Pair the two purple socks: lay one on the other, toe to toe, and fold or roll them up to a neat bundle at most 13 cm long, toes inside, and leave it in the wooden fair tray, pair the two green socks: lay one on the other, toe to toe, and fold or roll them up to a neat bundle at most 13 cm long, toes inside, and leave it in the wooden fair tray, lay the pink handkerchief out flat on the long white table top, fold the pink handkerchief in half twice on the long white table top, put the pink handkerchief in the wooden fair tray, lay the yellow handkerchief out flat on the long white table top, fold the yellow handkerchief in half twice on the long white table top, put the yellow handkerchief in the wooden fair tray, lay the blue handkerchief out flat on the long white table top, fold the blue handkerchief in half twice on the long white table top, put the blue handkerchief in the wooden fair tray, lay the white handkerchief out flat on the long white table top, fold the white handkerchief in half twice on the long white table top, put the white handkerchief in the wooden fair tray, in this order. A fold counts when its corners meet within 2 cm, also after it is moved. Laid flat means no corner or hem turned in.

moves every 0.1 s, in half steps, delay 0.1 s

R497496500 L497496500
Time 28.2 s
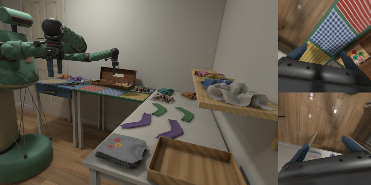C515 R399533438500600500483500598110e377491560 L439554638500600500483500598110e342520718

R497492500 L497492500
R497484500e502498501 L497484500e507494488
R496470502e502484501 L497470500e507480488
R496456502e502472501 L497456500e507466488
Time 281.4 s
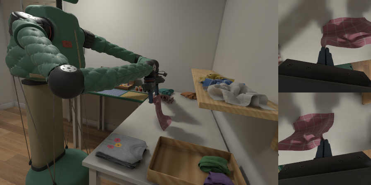C515 R527570476517598495468501405002e438525380 L541568518524597489433508427002e497512646

R548446482498500490500 L548444482497500495500e519480477
R549446481497500487500 L549446481495500493500
R552446480496500486500 L552446480493500492500
R555446480496500486500 L552446480492500491500
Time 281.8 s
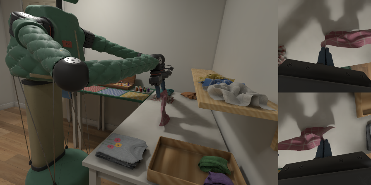C515 R537560472523597493468501405002e442518381 L552558514527595487433509426002e500508642

R556444481494500485500 L555446480492500491500
R558446480494500485500 L558446480492502491500
R559446478496500486500 L562446478492500491500
R556452478496500486500 L556450478493500492500
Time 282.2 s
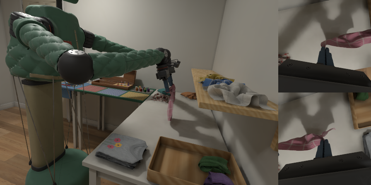C515 R551548468534593489468500405002e446510383 L565546510533593481433508426002e504504638

R535466485 L535466485497500495500
hold
hold
hold
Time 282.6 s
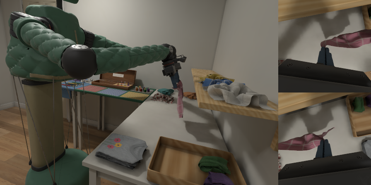C515 R558543465538592487468500405002e448508383 L572541507535591479434508426002e505503636

hold
hold
R498498499
hold
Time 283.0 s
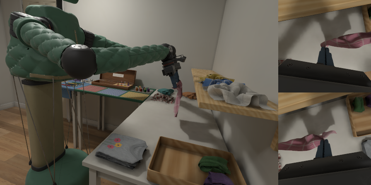C515 R558542465538591487468500405002e448508383 L572541508535591479434508426002e505503636

hold
hold
hold
hold
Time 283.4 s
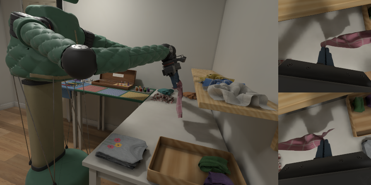C515 R558542465538591487468500405002e448508383 L572541507535591479434508426002e505503636

hold
hold
hold
hold
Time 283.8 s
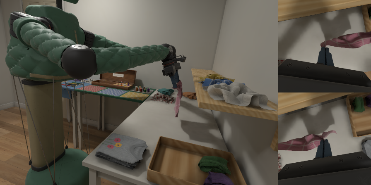C515 R558542465538591487468500405002e448508384 L572541508535591479434508426002e505503636

hold
hold
hold
hold
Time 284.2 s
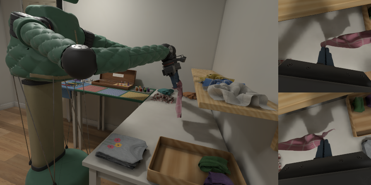C515 R558542465538591487468500405002e448508383 L572541508535591479434508426002e505503636

hold
hold
hold
hold
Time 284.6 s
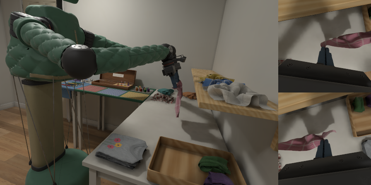C515 R558542465538591487468500405002e448508383 L572541508535591479434508426002e505503636

hold
hold
hold
hold
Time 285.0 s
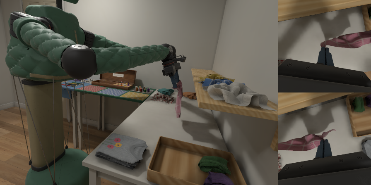C515 R558542465538591487468500405002e448508384 L572541508535591479434508426002e505503636

hold
hold
hold
hold
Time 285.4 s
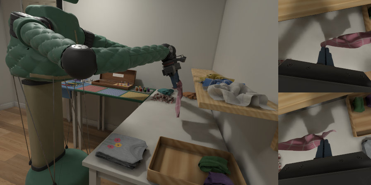C515 R558542465538591487468500405002e448508384 L572541508535591479434508426002e505503636

hold
hold
hold
hold
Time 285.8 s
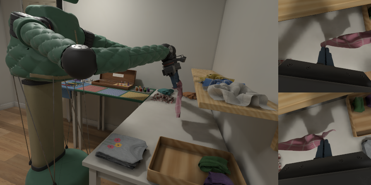C515 R558542465538591487468500405002e448508384 L572541508535591479434508426002e505503636

hold
hold
R483506505500500503500 L483506502
R470514509502500507500 L469518506502500501500
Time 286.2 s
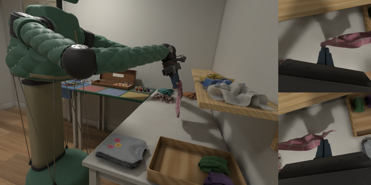C515 R558543465538592487468500405002e447508383 L572541508535591479434508426002e505503636

R461520510504500508500 L461524510503500503500
R462520508504500508500e497510500 L463524511502500504500
R464524510504500508500e497514503 L464524510502500504500e497508503
R464522510502498507500 L464524510505500504500
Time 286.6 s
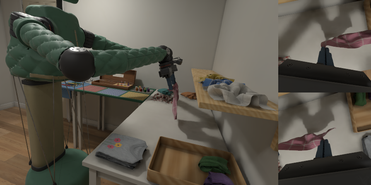C515 R551547467534594489468500405002e446510382 L565546510534592480434508426002e503505639

R464526510502500507500 L464524510505500504500
R464526510502500507500 L464526510505502504500
R463528511502500507500 L464526510502502504500
R463528511501500506500 L463528511502500504500
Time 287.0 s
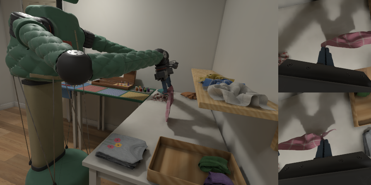C515 R543553470528596491468500405002e444514381 L558552512531593483433509426002e501507642

R464530510502500504500 L463530511503500503500
R463532511503500505500 L462532508503500503500
R464536510502500507500 L464536510503500503500
R464540510502500507500 L464540510505500504500
